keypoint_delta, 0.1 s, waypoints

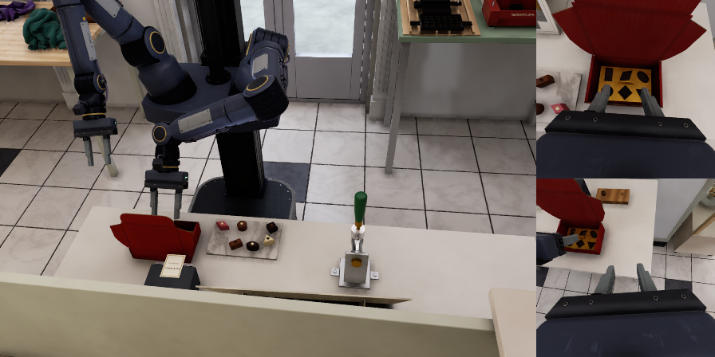R -554 893 1039, 4 77 -64, -100 1 -5, 40. L -360 985 904, -11 76 -64, -99 0 16, 55. Base. Camera 1835, -5 69 72, 100 7 0

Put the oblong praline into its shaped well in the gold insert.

R500500500 L569482506480501522460500496 B500499500
